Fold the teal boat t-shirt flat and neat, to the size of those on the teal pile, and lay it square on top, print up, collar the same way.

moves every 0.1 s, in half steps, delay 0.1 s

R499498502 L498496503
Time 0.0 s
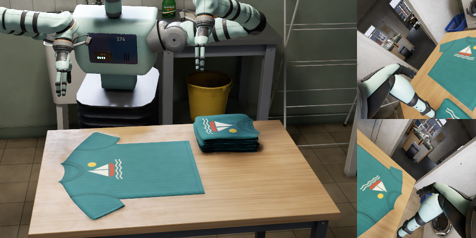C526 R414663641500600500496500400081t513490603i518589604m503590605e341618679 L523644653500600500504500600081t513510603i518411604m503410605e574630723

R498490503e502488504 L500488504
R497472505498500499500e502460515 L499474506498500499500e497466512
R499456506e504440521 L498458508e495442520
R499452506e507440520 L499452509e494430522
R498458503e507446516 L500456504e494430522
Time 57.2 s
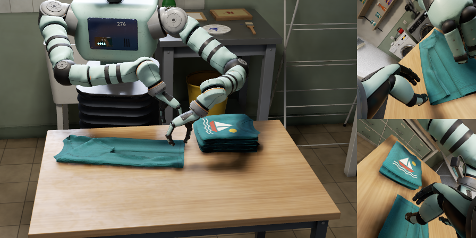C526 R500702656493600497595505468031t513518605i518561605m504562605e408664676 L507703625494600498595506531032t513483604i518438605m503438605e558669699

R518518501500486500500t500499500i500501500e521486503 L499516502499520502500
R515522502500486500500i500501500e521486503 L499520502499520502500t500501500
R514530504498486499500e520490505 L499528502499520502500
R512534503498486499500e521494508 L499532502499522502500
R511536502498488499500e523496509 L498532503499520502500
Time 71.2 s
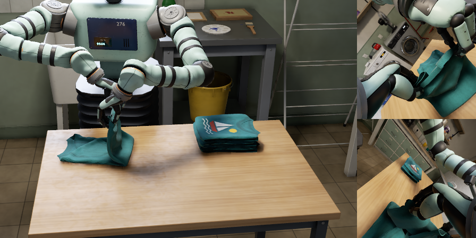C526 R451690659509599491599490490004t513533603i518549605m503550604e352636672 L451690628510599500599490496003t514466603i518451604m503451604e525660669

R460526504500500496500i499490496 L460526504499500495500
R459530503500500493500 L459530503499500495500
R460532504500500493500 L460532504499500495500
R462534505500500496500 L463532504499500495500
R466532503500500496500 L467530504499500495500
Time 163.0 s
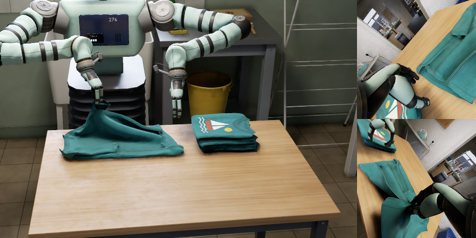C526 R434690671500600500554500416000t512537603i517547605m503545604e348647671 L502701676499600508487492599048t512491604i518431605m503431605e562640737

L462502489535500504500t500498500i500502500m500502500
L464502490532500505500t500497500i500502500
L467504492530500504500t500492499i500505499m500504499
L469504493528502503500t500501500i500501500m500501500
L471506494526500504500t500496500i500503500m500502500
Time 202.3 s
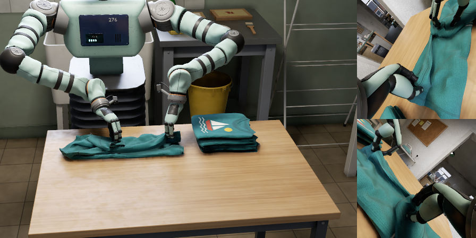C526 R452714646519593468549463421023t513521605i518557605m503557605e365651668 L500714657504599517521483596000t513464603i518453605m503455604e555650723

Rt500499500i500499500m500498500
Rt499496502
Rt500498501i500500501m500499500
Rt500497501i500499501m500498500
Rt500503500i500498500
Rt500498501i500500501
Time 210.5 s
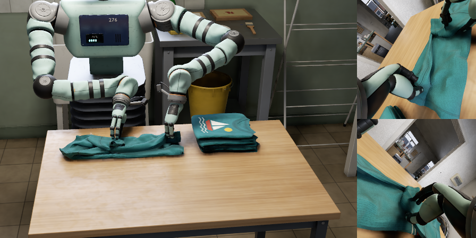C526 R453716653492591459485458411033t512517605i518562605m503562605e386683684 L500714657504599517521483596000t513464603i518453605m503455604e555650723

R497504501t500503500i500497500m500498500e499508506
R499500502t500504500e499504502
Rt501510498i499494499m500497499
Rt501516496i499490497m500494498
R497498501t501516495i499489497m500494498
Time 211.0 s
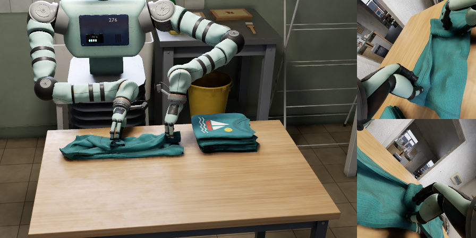C526 R453718653491591459484458411026t513521604i518559605m503560605e386685686 L500714657504599517521483596000t513464603i518453605m503455604e555650723

R497500501t501511497m500495499
Rm500496500
R499498502t500503500i500497500
R499500502t500503500i500497500m500497500
Rt500504499i500495500m500497500
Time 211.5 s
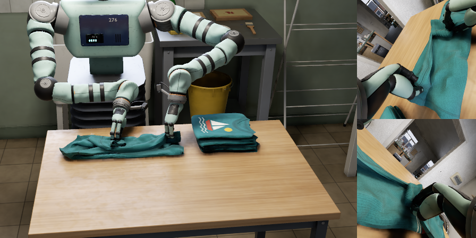C526 R453719653491591459484458411003t514536601i517549603m503553604e386685686 L500714657504599517521483596000t513464603i518453605m503455604e555650723

Rt500505499i500495499m500497500
R496498502t500506498i500494498m500497499
Ri500494498m500497499
R497498501t501507498i500493498
Rm500498500
R499498502m500498500
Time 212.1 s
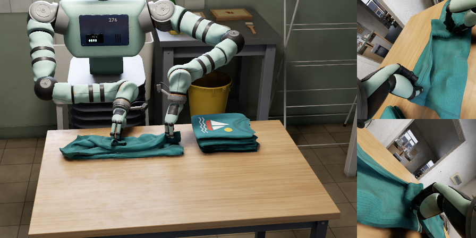C526 R453719653491591459484458411000t514537602i517548604m503549603e386685686 L500714657504599517521483596000t513464603i518453605m503455604e555650723

Rt500508497i500492497m500497500
hold
hold
Ri499491497m501497499
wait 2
R496490502t501509497m500497499
R496482502500498500500
R493478503500496500500
R492476502498494499500t501510496i500491496
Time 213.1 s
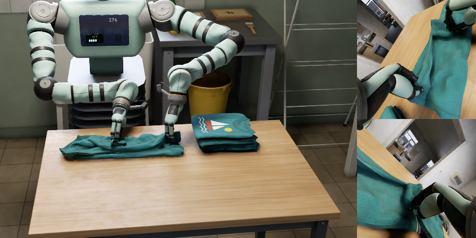C526 R453718653492591459484458410000t514537602i517548605m504547604e385685686 L500714657504599517521483596000t513464603i518453605m503455604e555650723

R492474502498494499500m500496499
R492474502500494500500
R489472503500494500500i499490497m500496498
R485470502500494500500e480500498
R483466501500492500500e476498497
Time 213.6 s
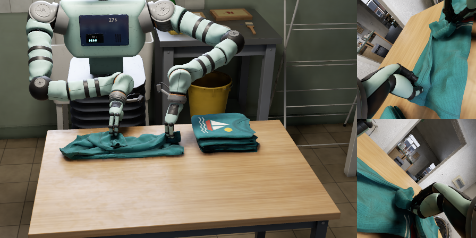C526 R451711653495591458489458410000t514537602i518548605m503547605e381684684 L500714657504599517521483596000t513464603i518453605m503455604e555650723

R478464501500490500500i500490496e472488488
R476462502500488500500t501511496
R474460501500488500500
R471456501500488500500
R471458501500488500500t501511495
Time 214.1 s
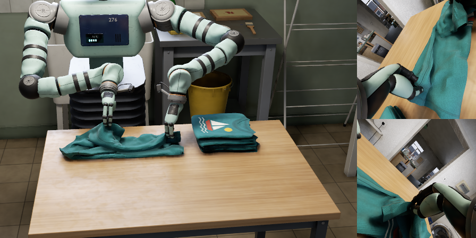C526 R446702653499591458499458409000t514536603i518547605m503546604e373681682 L500714657504599517521483596000t513464603i518453605m503455604e555650723

R480474502m500496498e476478486
R492490502499498502500e493486491
Re499496497
hold
hold
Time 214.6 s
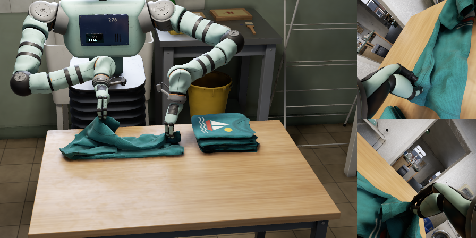C526 R442696653501591458505458409000t514536603i518547605m503546604e367678680 L500714657504599517521483596000t513464603i518453605m503455604e555650723

hold
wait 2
R484484500498496499500 L501478503492496502500
R470472496498494499500 L502458504483490501500
R465468496497492498500 L502450504480488502500
R465468493496492500500 L502452504479490504500
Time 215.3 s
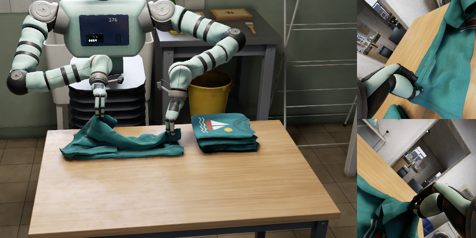C526 R439694652502591458507458410000t514536603i518547605m503546604e363676679 L501710656503599510518489598000t513464603i518453605m503455604e557648725

R468466491496494500500e460460485 L502452504480490502500
R472464488496494500500 L503450502480490502500
R475462487496494500500 L504450500480492502500
R479460488496494500500 L503450502482492503500
R484460488494496499500 L503450502481492500500
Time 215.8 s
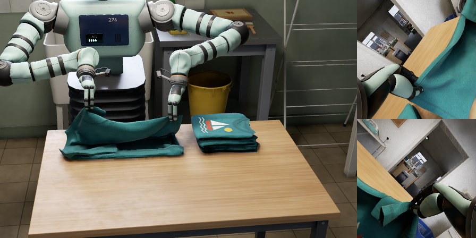C526 R431684649506589454512454412000t514536603i518547605m503546604e352666676 L502696656500600491509509599000t513464603i518453605m503455604e560643731

R488458486494498499500 L503448502479494499500
R491456483494498499500e487462490 L504446498478496501500
R494454483493498500500 L503448495481496500500
R496450479491498499500 L504446489479496499500
R495446476490498497500 L505442484478496501500
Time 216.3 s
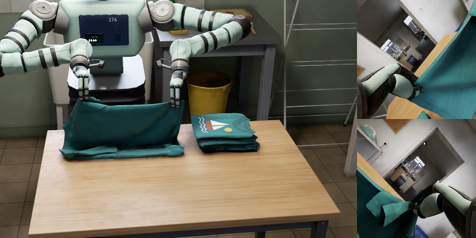C526 R428673644508586449515449416000t514536603i518547605m503546604e348657674 L503682655500596473503527596000t513464603i518453605m503455604e562639736

R495444476490498497500 L503442479478496501500
R495442474489498498500e490458494 L502442473478496498500
R494440471489498498500 L504442470478496498500
R494442471489498498500 L505442468479496499500
R497444470489498498500 L503444467479496499500
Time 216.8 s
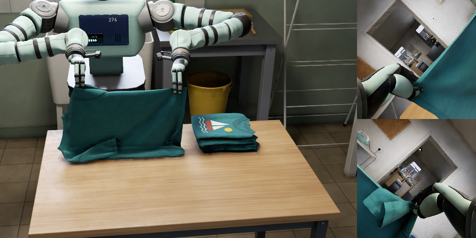C526 R427658636511581442515441421000t514536603i518547605m503546604e345647672 L505667647501588453499547589000t513464603i518453605m503455604e562637736

R498444468490500497500 L503446467481496500500e494498483
R496446467492500498500 L503446467481498500500
R495448469491498499500 L502450469484498500500
R495452469489500498500e496472500 L502452469487496499500
R496454467492500498500 L503454467487496499500
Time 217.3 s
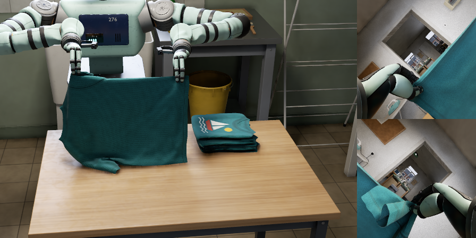C526 R427643626512575435515434426000t514536603i518547605m503546604e344639672 L506652637503579439497561579000t513464603i518453605m503455604e561636732

R499456467492500498500 L503456467487498499500
R499458467491500499500 L503456467487498499500
R502456466491500499500 L504456465488498500500
R502458466492502498500m501497499 L504458465488496500500
R501458463492502498500 L504458465487496499500
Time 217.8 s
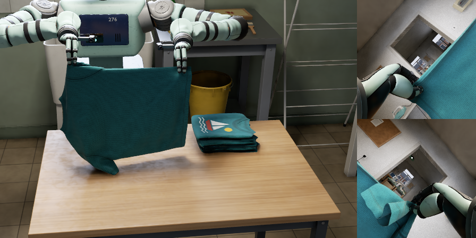C526 R427632616513570430514429431000t514536603i518547605m503546604e345633671 L508640626505572431495569572000t513464603i518453605m503455604e558637725

R502460462492500498500 L504458463488498500500
R502458462492502498500 L504460463489498498500
R502460462494502499500e517478494 L502460462489498498500e484496472
R505462461494502499500 L505462461489496498500e480494467
R505462461491502499500 L506464459491496499500
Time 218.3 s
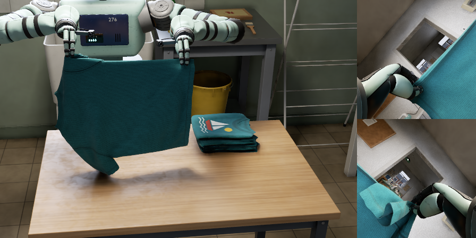C526 R428621604513566426512425435000t514536603i518547605m504546604e349628670 L509630615507565424494576565000t513464603i518453605m503455604e554636717

R506464459492502498500 L504464458491498499500
R505464456492504498500 L504464458491498499500
R507466457494504499500 L504466458494498499500
R507466457494502499500 L503466455494498499500
R508468456494502499500e535482495 L503468455494498499500
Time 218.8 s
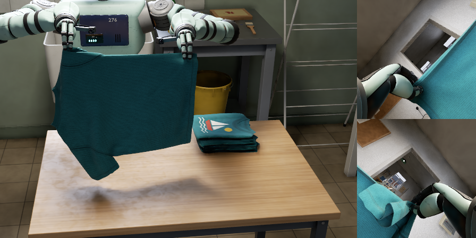C526 R431612591511561422509421440000t514536603i518547605m504546604e356624668 L511621602510560420493580559000t513464603i518453605m503455604e548635709

R508472458494504499500e540482496 L502472457
R503482476 L501482475498498499500
hold
hold
hold
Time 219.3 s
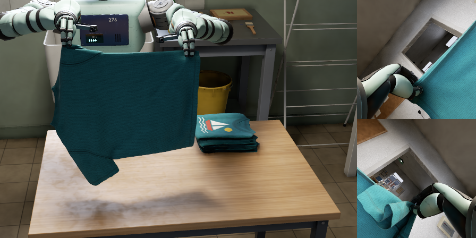C526 R432607582510558419508419442000t514536603i518547605m504546604e363621667 L512616593511558419493582557000t513464603i518453605m503455604e542633703

hold
L499496502
hold
hold
hold
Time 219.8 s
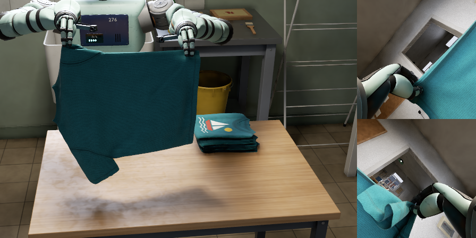C526 R432607582510558419508419442000t514536603i518547605m504546604e363621667 L512615593511557419493582557000t513464603i518453605m503455604e542633703

hold
R498496503
hold
hold
hold
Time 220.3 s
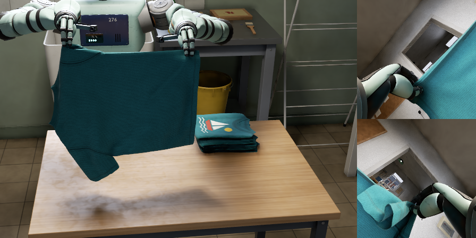C526 R432607582510558419508419442000t514536603i518547605m504546604e363621667 L512615593511557419493582557000t513464603i518453605m503455604e542633703

hold
R495508520502500501500 L495508520502500501500
R494518538504498500500 L494518538504500500500
R492522542507498500500 L495522544506500501500
R493526543508498502500 L493524543508500502500e520504521
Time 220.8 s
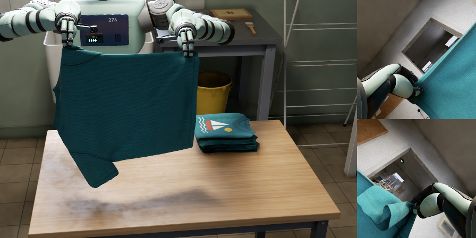C526 R432609586510559420508419441000t514536603i518547605m504546604e360622667 L512618597511559420492581558000t513464603i518453605m503455604e544634705

R493530543508498502500 L493528543509500501500e518502520
R493528543509500501500 L493530543509500501500e517504522
R491530543509500501500 L493532543509500501500
R491534546511498502500 L494532545512500500500
R491538546512498503500e481508505 L491534546513502501500
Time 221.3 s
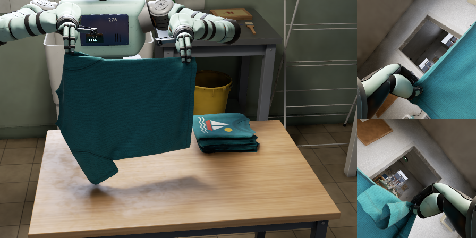C526 R430618598511565425510424436000t514536603i518547605m504546604e354626668 L510627608511565424491576564000t513464603i518453605m503455604e550636712

R491538546512498503500 L491538546511502502500
R493540547513498501500 L493540547511502502500
R493540547513498501500 L493540547513502501500
R493542547514498504500 L493540547515502502500
R493542547514498504500 L492542549515502502500
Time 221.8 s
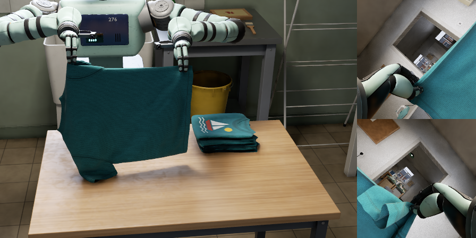C526 R428630611511573433512432428000t514536603i518547605m504546604e348630670 L508638621509573432492569572000t513464603i518454605m503455604e555637720

R493542547515498502500 L493542547515502502500
R492544549515496502500e485510505 L493542547515502502500
R491544546514496504500 L493544547515502502500e512494523
R491542546514498504500 L493542547514504499500
R492540544515498502500 L494540545514504499500
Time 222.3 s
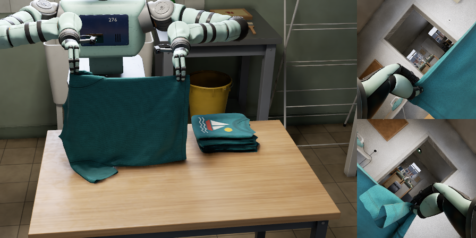C526 R427643624511582443517442420000t514536603i518547605m504546604e344634671 L506652634506581442492558581000t513464603i518454605m503455604e559637727

R492540544514498504500 L493540543515502502500
R492540544516498505500 L493540543515502502500
R493540543516496505500 L493538543515502502500
R494538541514496504500 L493538543516500500500
R494538541514498504500 L493538543516502500500
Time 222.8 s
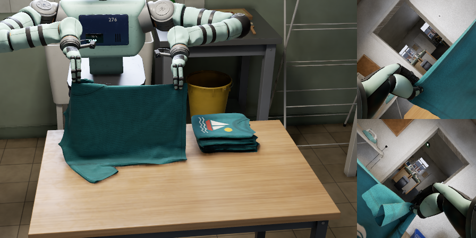C526 R425655636510589455521454413000t514536603i518547605m504546604e342638673 L505664646503588454494547588000t513464603i518454605m503455604e561636734

R493538543514498504500 L494538541515502502500
R493538543517496503500 L494538541516502500500
R493538540517496503500 L492538542516502500500
R493536540516496505500 L493536540516502500500
R494536541516496505500 L494536538516502500500
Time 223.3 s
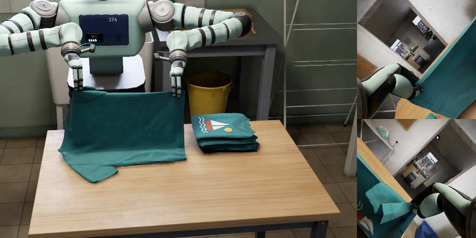C526 R423667647508595469524468409000t514536603i518547605m504546604e340642674 L503676658502594467495533594000t513464603i518454605m503455604e563637738

R495538539516496505500 L493538540516502500500
R495538539516496505500 L494538541518500501500
R494536538516496505500 L495536539518500501500
R494536538516496505500 L494536538516502500500
R494536538516496505500 L492536537516502500500
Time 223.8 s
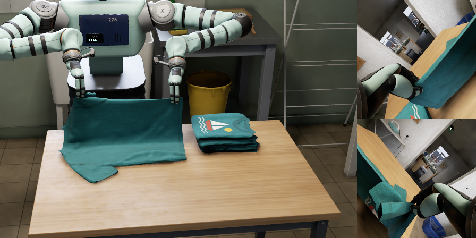C526 R422679658504598483529483406000t514536603i518547605m504546604e340646675 L502687669501598482496518598000t513464603i518454605m503455604e563638740

R494536538518496506500 L493536535518502501500e499552513
R496534535516494505500 L494534534516502500500e497576521
R498518522510496503500 L498520522510500499500e496552514
R498504508
hold
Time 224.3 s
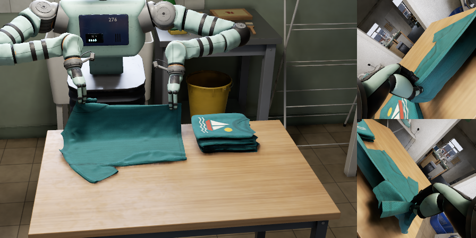C526 R421688668501600497534497406000t514536603i518547605m504546604e339650675 L501697678501600496497504600000t513464603i518454605m503455604e563650744

L497496501500500500500
hold
hold
hold
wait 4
R498508511506500501500 L499510509504500500500
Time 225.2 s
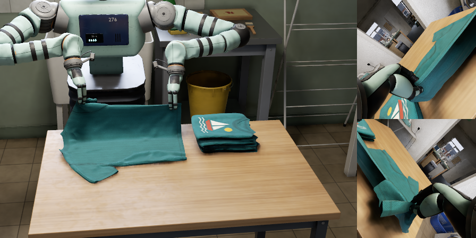C526 R421688667500600497534497406000t514536603i518547605m504546604e339650675 L501697678501600496497504600000t513464603i518454605m503455604e563650744

R498520515510500503500 L498522515509500501500
R497526512510500503500 L497524512512500500500
R498524508511500504500 L497524510513500501500
R498524503511500504500 L496522507513500501500
R499526502511500504500 L498520503512500500500
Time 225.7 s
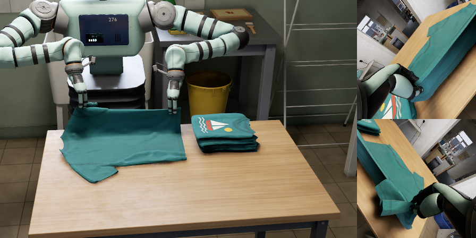C526 R421695670497600506534507406000t514536603i518547605m504546604e340652676 L500704681500600506497494600000t513464603i518454605m503455604e562652743

R500526496511502504500 L499520502512500500500
R502524489512502503500 L498520499512500500500
R502524480511502502500 L500520496512500500500
R502524473510502503500 L501518491512498500500
R501526470510504503500 L501516491512498500500
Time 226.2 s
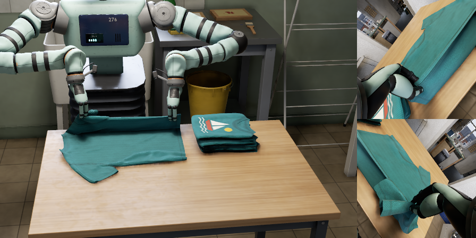C526 R421703667494598517532519407000t514536603i518547605m504546604e341656676 L500710680500598518497482598000t513464603i518454605m503455604e561656740

R502526469510504503500 L501516491512498500500
R504526470511504504500 L499514490512498500500
R503526472511504502500 L500514488512498500500
R502526473511506502500 L501512487511498502500
R501526470510506503500 L501512487511498502500
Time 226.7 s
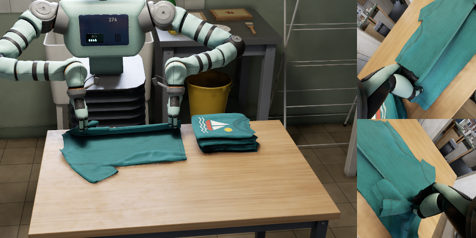C526 R422711658491595529527530409000t514536603i518547605m504546604e344659676 L501715677499596529495471595000t513464603i518454605m503455604e558659735

R504526470510506503500 L501512487512498500500
R502526473511506502500 L501508487510500499500
R500514484 L500504493
R498502496500502500500 L500498500502500501500
hold
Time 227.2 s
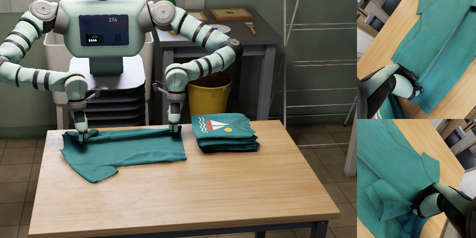C526 R423717652490592537522538410000t514536603i518547605m504546604e349662675 L501718674498593537495463593000t513464603i518454605m503455604e556660730

hold
R499496502 L499498502
hold
hold
R498504511 L498502503
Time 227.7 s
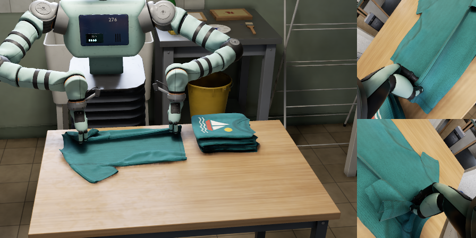C526 R423717652491592537522538410000t514536603i518547605m504546604e349662675 L501718674498593538495462593000t513464603i518454605m503455604e556660730

R497510517 L498506508
R495508516 L498506508
R497504512 L500504504498500499500
R500502504498500499500t500507497i499493497m500498499 L499500502t501493498i499507498m500501500
Rt499498500i499499499m500502500 L498498499498500499500t500502501i500501500m500497501
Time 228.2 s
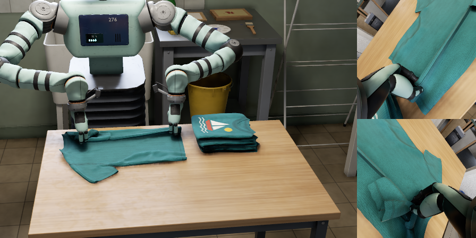C526 R423719655491593537522538410000t514536603i518547605m504546604e348663676 L501720675498593537495463593000t513464603i518454605m503455604e556661731

R499496497496500500500t499491502i499505501m500506501 L499496497496500500500t500509501i500495500m500493501
R499496497494500499500i499504501m500505501 L500496496493500500500t500508501i500496500m500495501
R498496496492500498500t499487502i500509501m500509501 L499496495491500499500t500513501i500490500m500492501
R499496495492500498500t500495501i500502500m500502500 L500496493491500499500t500505501i500496501m500497501
R500498493489500498500t500493500i500506500m500506500 L502496489489500498500t500507500i500493500m500493500
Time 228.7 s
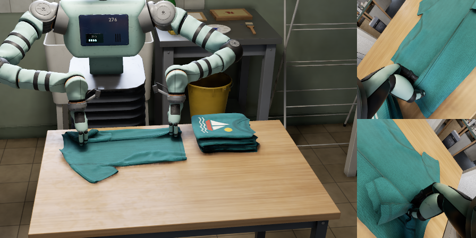C526 R423719653492595532522533408015t513526605i517553606m504553606e348664676 L501720673498595532494468595015t513474604i518447605m503447605e556662732

R501498491488500497500t500500499i500500499m499500500 L501496487487500499500t500502500i500499500m500498500
R500496488486500496500t500494500i500506500m500506500 L500498484482500499500t500507500i500494500m500493500
R501494487484500495500t500499500i500501500m500501500 L501498482479500499500t500502500i500499500m500498500
R500494488484500495500t500494500i500507500m500506500 L501496482479500499500t500507500i500493500m500493500
R501494491483500497500t500499500i500501500m500501500 L500496484480500498500t500501500i500499500m500499500
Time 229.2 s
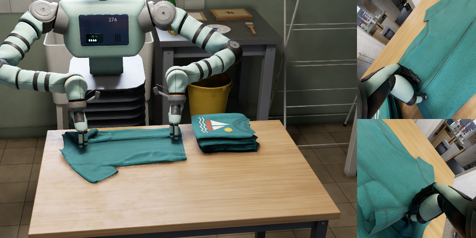C526 R423719649495598519523520405024t513521605i518557606m503558605e346665678 L502720668499599517494483598026t512480604i518442605m503441606e556664734

R501486494486500496500t500493500i500507500m500507500 L501492482480500498500t500506500i500493500m500494500
R499478497488502497500t500498500i500501500m500501500 L503490483482500499500t500502500i500498500m500499500
R498470499491502499500t500493500i500506500m500506500 L502484485487500499500t500506500i500494500m500494500
R500464500494502499500t500494500i500505500m500505500 L499480486489500498500i500496500
R501466503 L501478487
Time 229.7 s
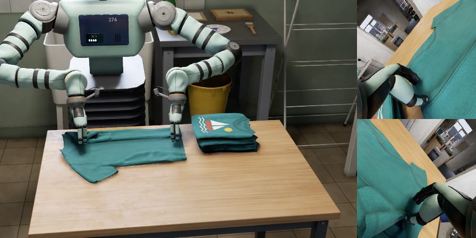C526 R424714647497600508522509403036t512515605i518564606m503564606e345665678 L503718662500600502494498600038t512486604i518435605m503435606e556666736

R500470507498502499500 L501476487497500501500
R501470510 L500474488
R504472516500502500500 L501472491
R506472522500504500500 L501468491
R508472526 L500464493
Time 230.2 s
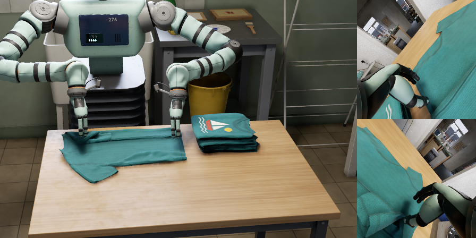C526 R425706650498600507520507402044t512511605i518567606m503567606e345661676 L503711659500600500494500600043t512488604i518433605m503433606e556664734

R509474528502502501500 L499462495
R508476530 L500462496
R505484519500502500500 L501476498
R500494507 L497490501
hold
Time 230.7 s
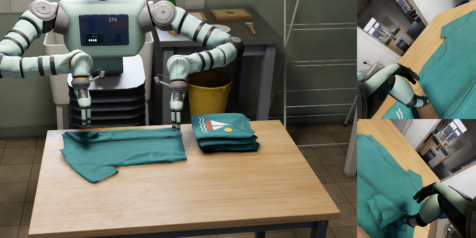C526 R427701656498600507518507402044t512511605i518567606m503567606e348659674 L504704657500600500494500600043t512488604i518433605m503433606e557659732

hold
R504500505505490503500t500501500m500499500 L502500489500508500500i500501500m500501500
R507506509510480506500t500503500i500499500 L504504477500518500500t500498500
R509508508512478507500t500502500 L505504473500522500500t500499500i500502500
R509508508513478505500t500502500i500498500m500498500 L504504474500522500500t500498500i500502500m500502500
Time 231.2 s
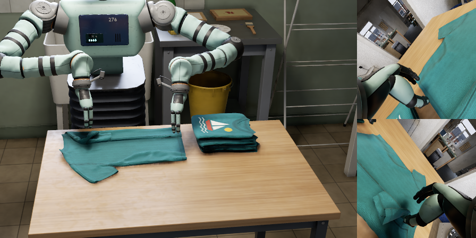C526 R428703657494599512527513405042t512512605i518567606m503567606e348659674 L504705654500600500503500600042t512488604i518433605m503433606e557659731

R508508510511478504500t501504499i500497499m500498499 L504504474498522499500t501496500i500503500
R508508510510478506500t500502500i500498500m500498500 L505504475498522499500t500498500i500502500m500502500
R508506510512478507500t500505500i500497500m500498500 L505504475500522500500t500495499i500503499m500502499
R508508510513478505500t500501500i500499500m500498500 L505502473499522502500t500499500i500501500m500502500
R508508510511478504500t500504500i500497500 L505502473499520502500t500496500i500503500m500502500
